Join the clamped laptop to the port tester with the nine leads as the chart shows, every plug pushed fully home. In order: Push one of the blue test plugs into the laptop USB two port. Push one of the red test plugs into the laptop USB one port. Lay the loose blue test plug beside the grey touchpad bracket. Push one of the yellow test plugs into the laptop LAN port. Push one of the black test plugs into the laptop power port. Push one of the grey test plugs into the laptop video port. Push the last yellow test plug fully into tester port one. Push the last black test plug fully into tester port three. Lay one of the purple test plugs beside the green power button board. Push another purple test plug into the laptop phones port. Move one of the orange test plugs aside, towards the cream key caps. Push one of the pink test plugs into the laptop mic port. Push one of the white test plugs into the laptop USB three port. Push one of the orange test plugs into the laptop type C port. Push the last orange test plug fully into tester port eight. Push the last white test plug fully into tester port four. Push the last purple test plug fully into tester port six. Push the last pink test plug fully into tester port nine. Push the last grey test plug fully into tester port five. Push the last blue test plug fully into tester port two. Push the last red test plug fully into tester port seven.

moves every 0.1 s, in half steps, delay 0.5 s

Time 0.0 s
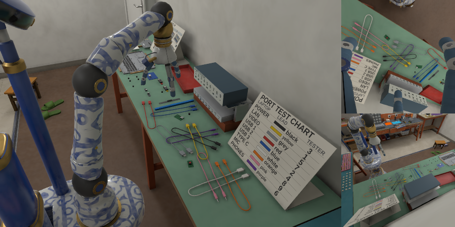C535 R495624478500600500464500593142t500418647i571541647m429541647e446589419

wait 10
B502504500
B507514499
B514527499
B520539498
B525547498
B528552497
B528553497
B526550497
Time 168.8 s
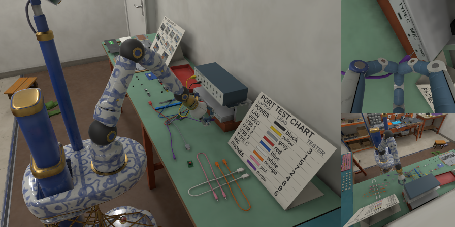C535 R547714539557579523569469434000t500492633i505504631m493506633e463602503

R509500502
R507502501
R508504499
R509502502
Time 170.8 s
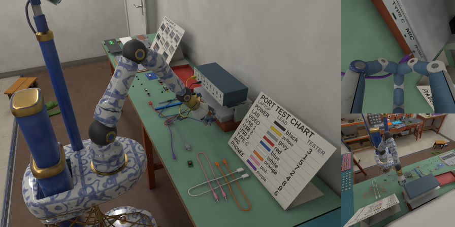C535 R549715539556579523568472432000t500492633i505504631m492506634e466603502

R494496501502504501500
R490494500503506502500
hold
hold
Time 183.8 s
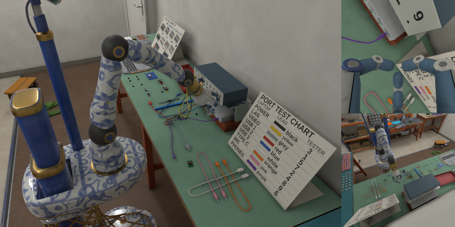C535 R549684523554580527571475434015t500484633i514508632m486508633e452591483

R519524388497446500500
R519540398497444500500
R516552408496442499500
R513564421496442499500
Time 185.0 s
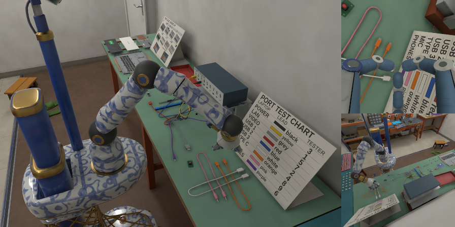C535 R556696466506583555592473530016t500484633i514508632m486508633e482604457

hold
hold
hold
R495510516503504490500
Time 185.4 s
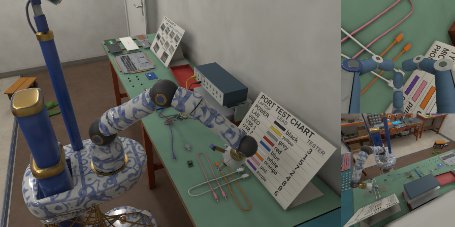C535 R556712459490583554577472557016t500484633i514508632m486508633e495619450

R489520534506506477500e475468509
R482530549509510466500
R480538555508512463500
R482544536506508477500
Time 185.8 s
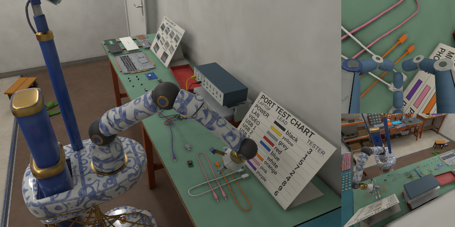C535 R556714460489584554576472559016t500484633i514508632m486508633e497621450

R486544515501500493500
R488534503496490512500
R482518501493484522500
R484508500490484525500
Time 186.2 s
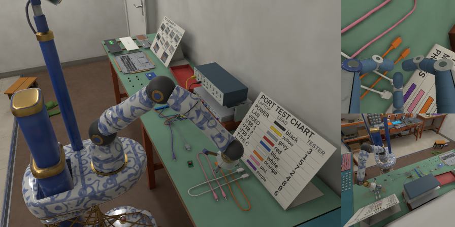C535 R554720468507581558573457553016t500484633i514508632m486508633e493616451

R493508502492484524500
R499508504494486521500t500498501
R502510504495488516500
R502508504497494510500
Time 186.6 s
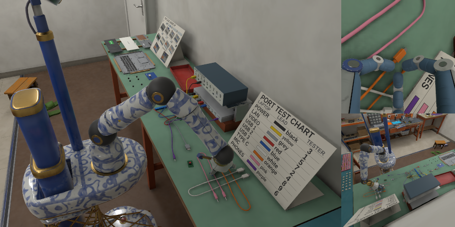C535 R551727471506582557571456555015t500485632i514508632m486508633e493616450

Rt500498501
hold
hold
Rt500504501i496498500m504498500
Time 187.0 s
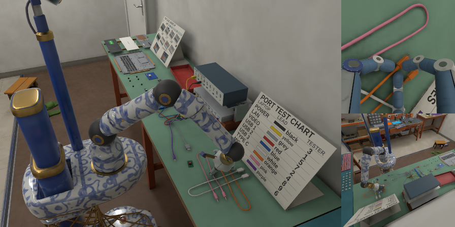C535 R549728472487584553570470564015t500485632i514508632m486508633e498621455

hold
Rt500505500i496498500
Rt500505500i496497500m504497500
Rt500505500i496497500m504497500
Rt500505500i496497500m504497500
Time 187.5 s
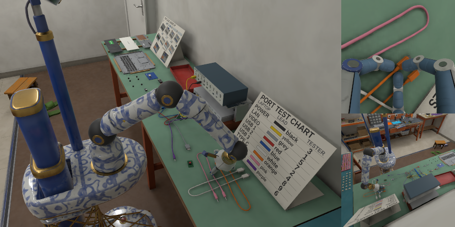C535 R549729472484584551570473566015t500485632i514508632m487508632e499623456

Rt500501499i499500499m501499499
Rt500509494i489494492m511493491
Rt500516487i481489482m520488481
Rt500520483i477487476m525485474
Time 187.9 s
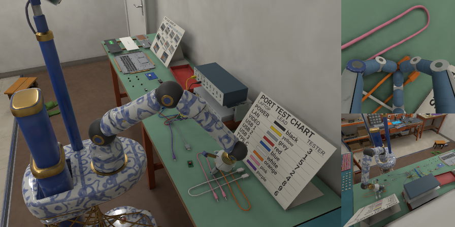C535 R549729472484584551570473566005t500490633i509505633m491506633e500623456

Ri479488478
hold
R500498503
R500494503
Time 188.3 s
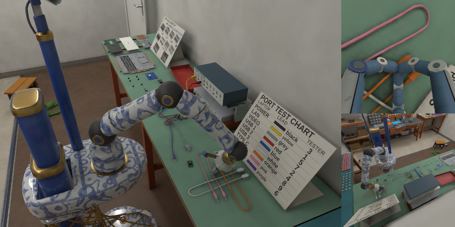C535 R549729472484584552570473566001t500491633i505503631m492505633e500623456

R499486502t500518485i480488480m523485476
R500478500t500515488i484490485m519488481
R500476500i484490486m519488482
R500476500
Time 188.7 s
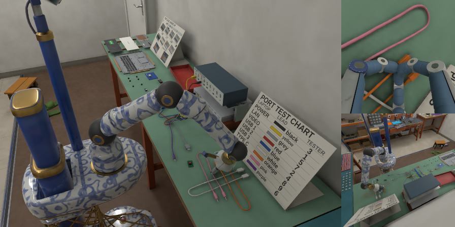C535 R549729472484584552570473566000t500492633i505503631m492506633e499623456

R500482500
R500490500
R500496500
hold
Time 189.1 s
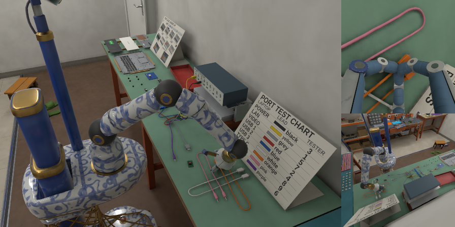C535 R549726472484584552570473566000t500492633i505503631m492506634e499622456

hold
R499484489500494500500
R497466478500488500500
R497446465500484500500
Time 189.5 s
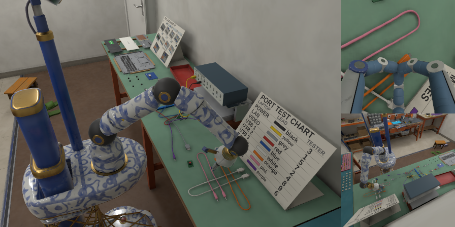C535 R549723472484584552570473566000t500492633i505503631m492506634e497620456

R496434456500480500500t500516487i483490484m520487480
R492430448499478502500t500518485i481489481m522486477
R489432443499478502500t500519483i479488478m524485474
R485436438502478501500t500520483i478487477m525484473
R482440435502478501500
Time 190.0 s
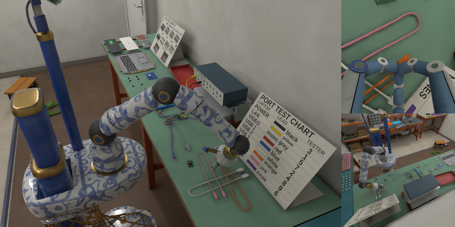C535 R549719470482584551567473569000t500492633i505503631m492506634e496619456

R479448430500478500500
R475454428499478502500
R475466422500478503500
R476480418500478503500
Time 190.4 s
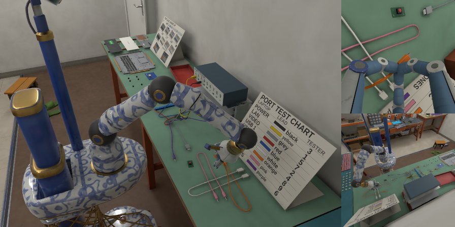C535 R547705459475584548557473578000t500492633i505503631m492506634e494617453

R478502417500478500500
R480520418500478500500
R485538422499478502500e519536472
R487550426499478502500e523542474
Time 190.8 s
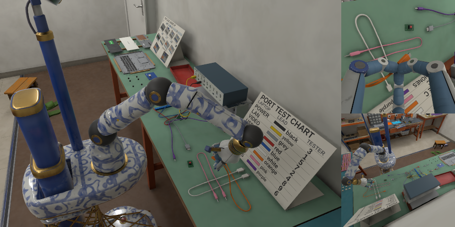C535 R543694445468584543544473586000t500492634i505503632m492506634e491616448

R488560435499478502500
R487566442498476499500
R489574453498474499500
R490580464498472499500
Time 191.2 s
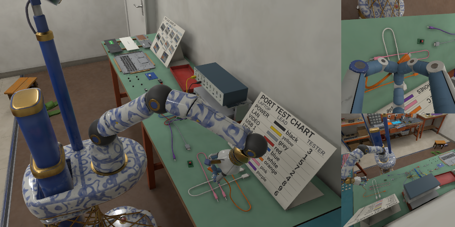C535 R538693428461584538530472591000t500492634i505503632m492506634e492620441

R493582474498476499500
R494576482498482499500
R495564491497488500500
R498548496
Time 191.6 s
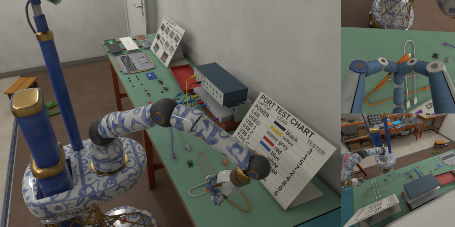C535 R535705413455584532515472595000t500492634i505503632m492506634e497629435

R500526500
Rt500517485i481488481m522486477
Rt500515488i483490485m520487481
hold
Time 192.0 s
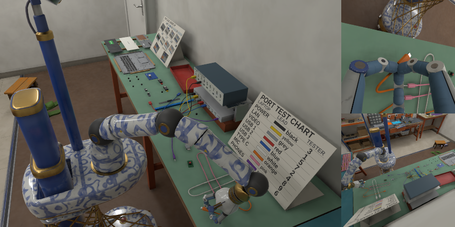C535 R533722407451584524499472596000t500492634i505503632m492506634e500637432

Rm519488481
Rt500510491i489493489m514491486
Rt500500496i500500497m503497494
Rt500493499i508504501m495502498
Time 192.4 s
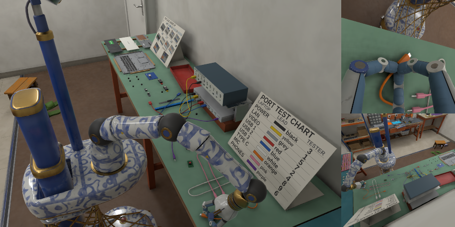C535 R532728407450584522497473596000t500492634i505503632m492506634e501640432

Rt500492500i509505502m493503499
Rt500492500i509505502
Rt500497500i504503501m496502501
Ri501501500
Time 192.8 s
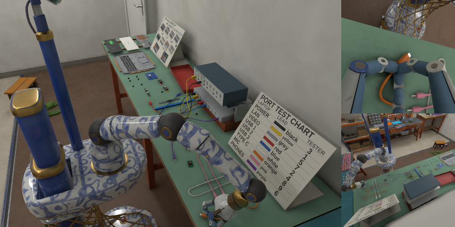C535 R532728407450584522497473596000t500492634i505503632m492506634e501640432

R501498498t500501500
R504484498
R508466496
R516450492
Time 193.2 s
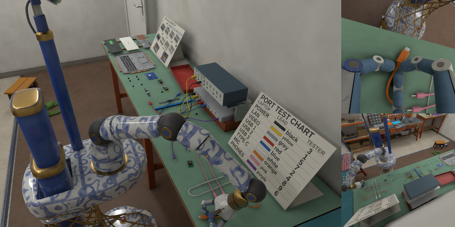C535 R532728407450584522497473596014t500484633i513507632m487508632e501640432

R523444490
R523450490
R518462494
R510480497
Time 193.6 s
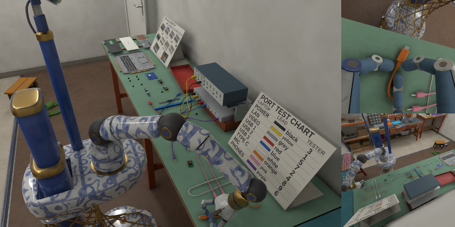C535 R533727406450584522497473596016t500484632i514508632m486508633e501640432

hold
R500498500
hold
R500496503500502500500
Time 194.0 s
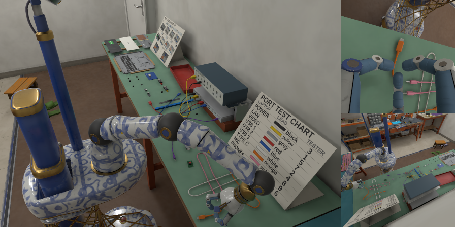C535 R536718405450584522497473596016t500484632i514508632m486508633e501640431

R503478515500508500500
R505456529500518500500
R504442544501536498500
R505440552503550500500
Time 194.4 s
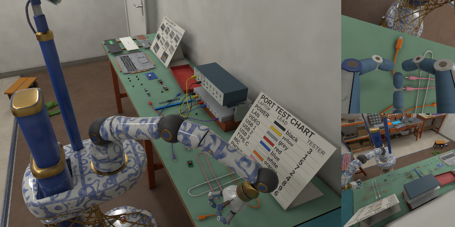C535 R538714404450584522497473596016t500484632i514508632m486508633e501641431

R505450549502558501500
R504462544502560501500
R503474538502562501500e470450512
R503482532503562500500e471450515
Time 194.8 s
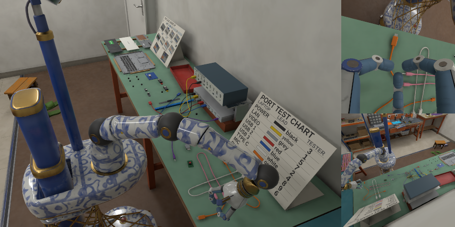C535 R539709407452584524503474596016t500484632i514508632m486508633e501638432

R503488532503562500500e468450515
R501490528501562498500
R501494528500562500500
R501496528500562500500
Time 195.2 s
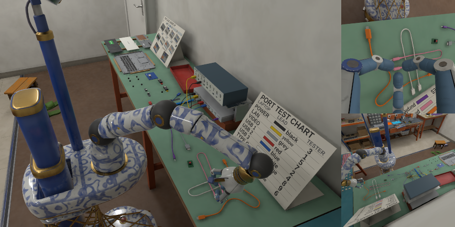C535 R540699418464584541539473588016t500484632i514508632m486508633e495627434

R501498528500560500500
R500498526500560500500
R500500526500560500500
R500502526501560498500
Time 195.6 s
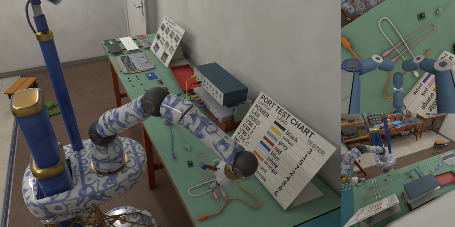C535 R541697425486584553573473563016t500484632i514508632m486508633e489617437

R500502523501560498500
R500502523500560500500
R500502523500560500500
R500504523500560500500
